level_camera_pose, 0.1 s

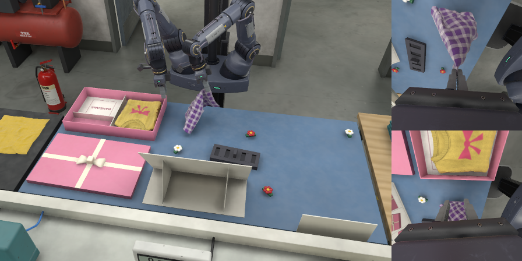R -148 1021 1340, 11 99 -2, 5 1 100, 34. L 59 991 1338, 33 94 -3, 2 3 100, 2. Base. Camera 1213, 0 69 73, 100 0 0
R463755585511599498505501600034 L515748585533594497502503600002 B500500500

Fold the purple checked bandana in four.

R465759585509600499503501600034 L519751585532595498501502600000
